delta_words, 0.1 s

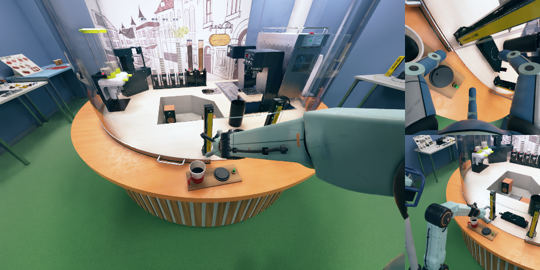R 79 441 470, -4 70 72, 85 -36 39, 107, tips 0 -61 147, 53 30 146, -54 31 147. Base. Camera 612, 0 62 79, 100 0 0

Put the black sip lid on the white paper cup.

R right 16 down 4 near 16 ccw 5 tipright 1 close 3t500499500i499500500m502499500 B500500500
